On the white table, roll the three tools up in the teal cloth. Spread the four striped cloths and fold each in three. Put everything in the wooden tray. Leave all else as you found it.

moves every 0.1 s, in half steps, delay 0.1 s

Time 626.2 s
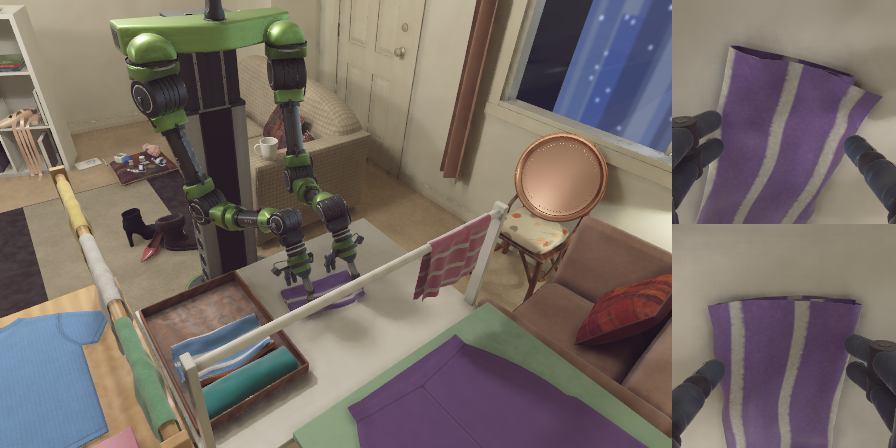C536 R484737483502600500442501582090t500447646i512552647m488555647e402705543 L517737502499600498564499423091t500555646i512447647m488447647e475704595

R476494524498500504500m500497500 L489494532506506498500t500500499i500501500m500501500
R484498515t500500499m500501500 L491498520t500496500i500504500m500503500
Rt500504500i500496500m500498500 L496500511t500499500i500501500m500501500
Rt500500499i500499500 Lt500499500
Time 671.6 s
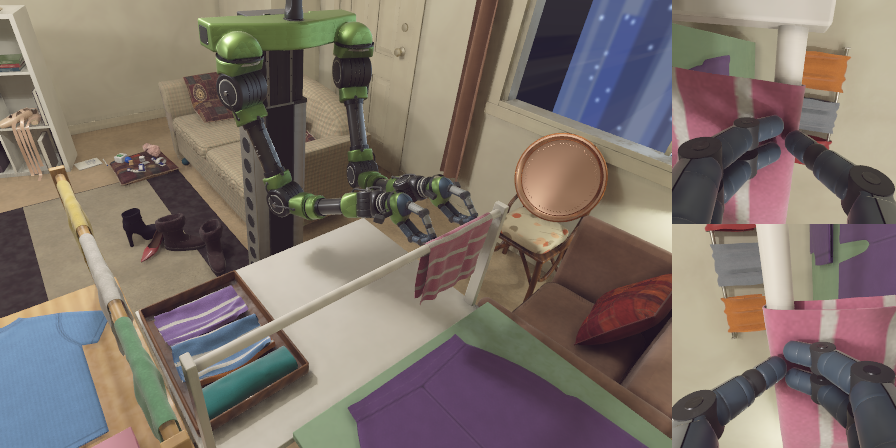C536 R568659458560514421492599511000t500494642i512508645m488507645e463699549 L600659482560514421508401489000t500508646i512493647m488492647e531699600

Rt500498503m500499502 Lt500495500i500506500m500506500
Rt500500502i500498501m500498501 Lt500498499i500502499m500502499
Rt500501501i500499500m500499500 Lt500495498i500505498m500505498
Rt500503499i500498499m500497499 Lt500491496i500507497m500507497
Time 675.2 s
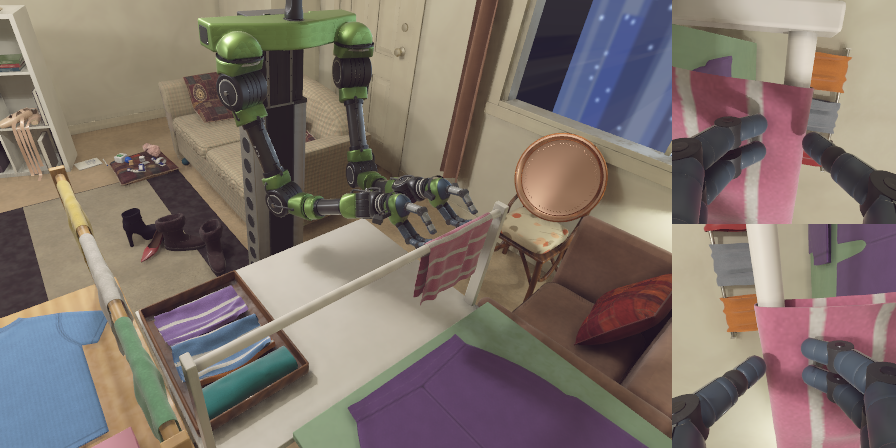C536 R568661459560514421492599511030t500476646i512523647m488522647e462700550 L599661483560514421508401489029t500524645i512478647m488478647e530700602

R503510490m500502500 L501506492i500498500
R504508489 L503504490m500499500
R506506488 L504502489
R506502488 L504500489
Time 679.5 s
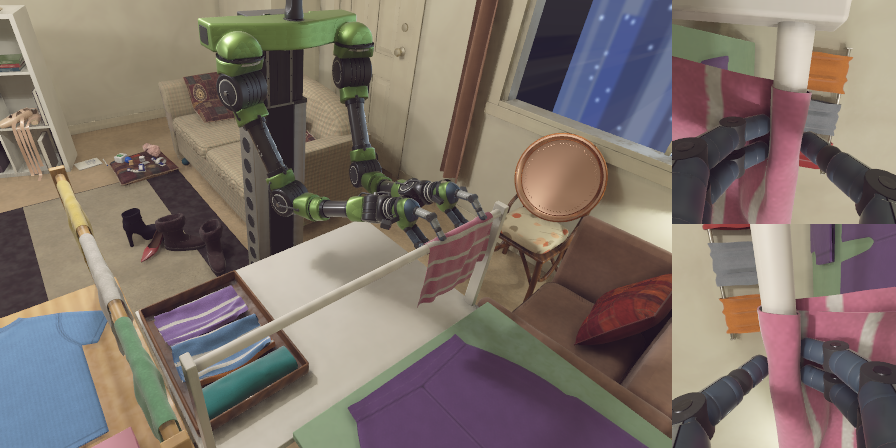C536 R572660453560514421492599511021t500481646i512519648m488519647e467697546 L604660477560514421508401489020t500519645i512482647m488482647e533697596

hold
R494500502 L492494503
R491498505 L489494506
R491498507 L489492509
R487498510i500490496 L486492511
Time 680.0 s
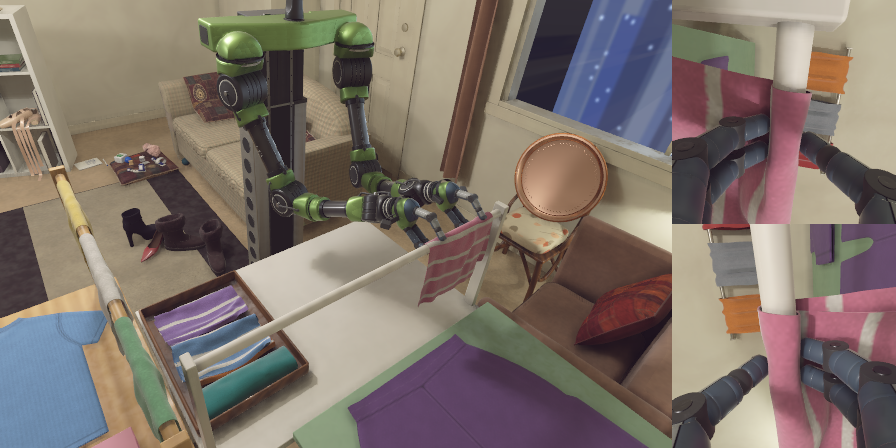C536 R572660454560514421492599511021t500481646i512519648m488519647e467697546 L604660477560514421509401489020t500519645i512482647m488481647e533697597

R487496513 L486492514
R486496514 L484492515
R486496514 L484492515
R487496513
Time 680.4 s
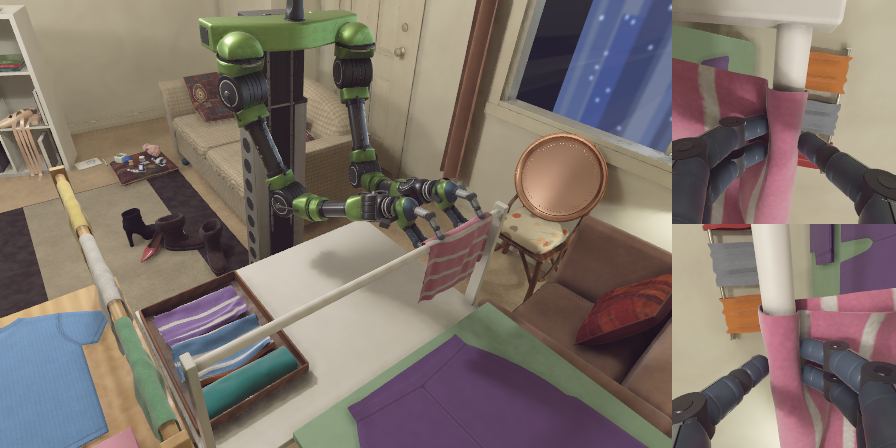C536 R571660455560514421492599511020t500482646i512519648m488519648e466698547 L602660479560514421508401489019t500517645i512481648m488481648e532698598

R489498509 L489494509
R492500503t500507497i500491497m500492497 L492496503t500497500i500507498m500507498
R496502501t500504499i500492498m500494498 L494498502t500499500i500506498m500506498
R496500501 L494498502t500498500i500506499
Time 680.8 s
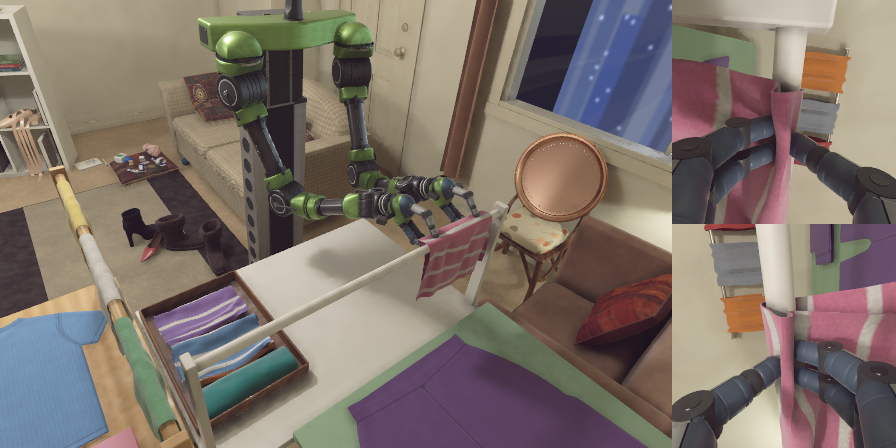C536 R570659457560514421492599511005t500492643i512513646m488514646e465698548 L601659481560514421508401489006t500510643i512487646m488487646e532698599

R494500502m500496499 L492496503m500506498
R494500502t500503499m500496499 L492496503i500505499m500505499
R492500503i500494499m500496499 L492496503t500498499i500505498m500505499
R492500503 L492498503t500497499i500505498
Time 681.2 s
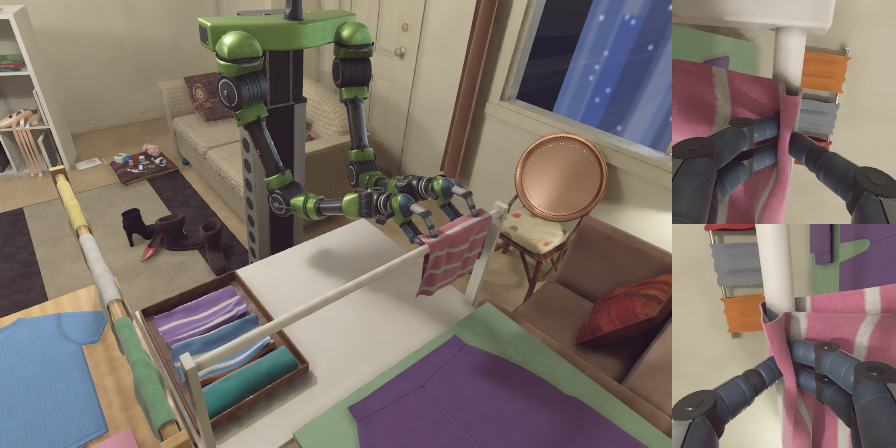C536 R569659457560514421492599511001t500493643i512511645m488511645e464699548 L601659481560514421508401489002t500509643i512490646m488490645e531699599

R492500503 L492498503
Rt500503499m500497499 L491500505
R494502505i500496498 L492498506i500503499m500503499
R492502506 L491498507
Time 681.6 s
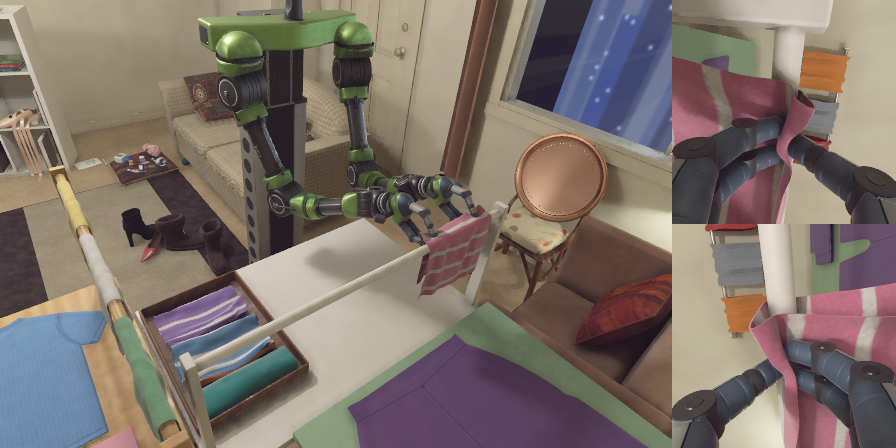C536 R569659458560514421492599511000t500493643i512509646m488511645e464699549 L600659482560514421508401489000t500508643i512491645m488492645e531699600

R491500507 L492498509i500503499
R491500507 L489498509
R492500506
hold
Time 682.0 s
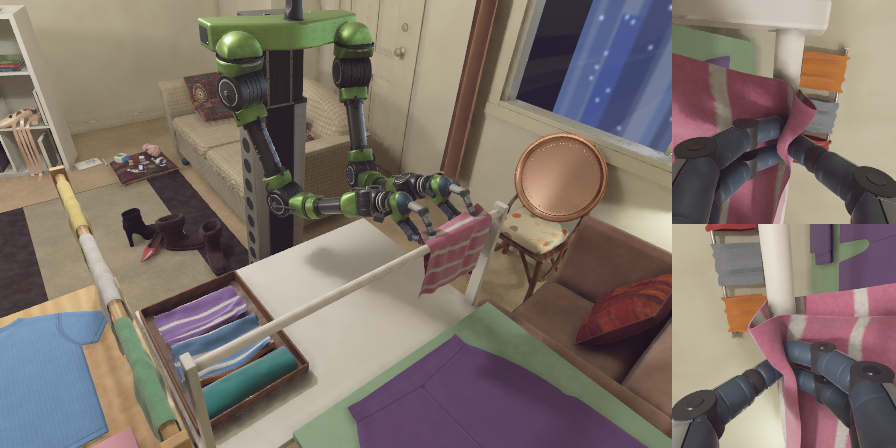C536 R568659459560514421492599511000t500493643i512509645m488511645e463700549 L599659483560514421508401489000t500508643i512492645m488492645e530700601

L496498501
hold
hold
hold
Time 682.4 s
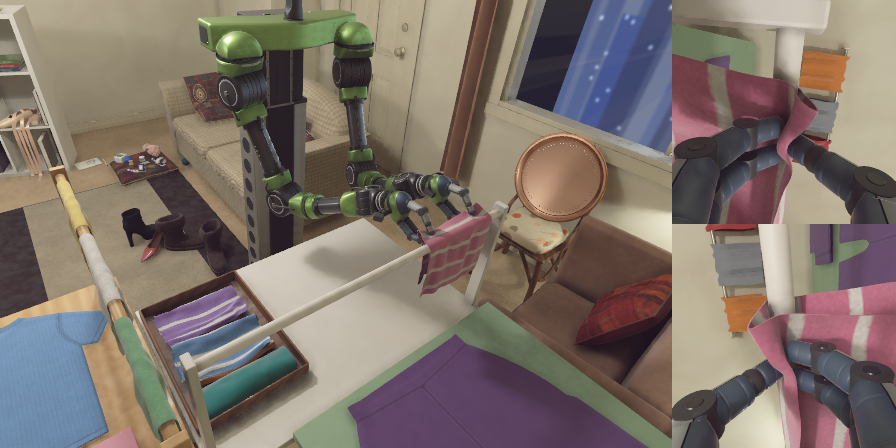C536 R568659459560514421492599511000t500493643i512509645m488511645e463700550 L599659483560514421508401489000t500508643i512492645m488492645e530700601

hold
R492500503t500505498i500495498m500495498 L494496505501500502500t500495499i500504499m500504499
R489496509501500502500t500512494i500490496m500490496 L490494510504500502500t500489495i500509496m500509496
R484494515505500503500t500515493i500487495m500487495 L484490518505500503500t500486493i500512495m500512495
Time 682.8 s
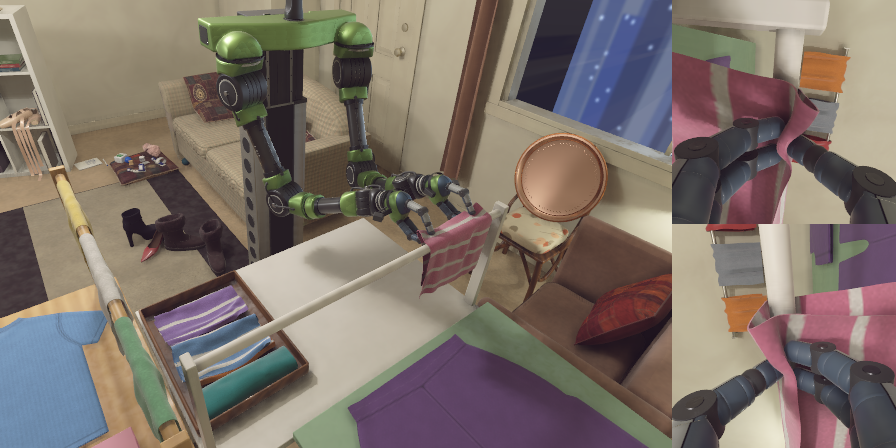C536 R567659460560514421492599511000t500493643i512509645m488510645e463700550 L599658484560515421509401489000t500507643i512492645m488493645e530700601

R479490522507500505500t500515492i500487494 L480488523505500503500t500486493i500513495m500512495
R476490527507500505500 L477488529507500505500i500512495
R472488532507500505500i500487494 L474488531507500505500m500512495
R471486534509500505500 L472486532509500505500
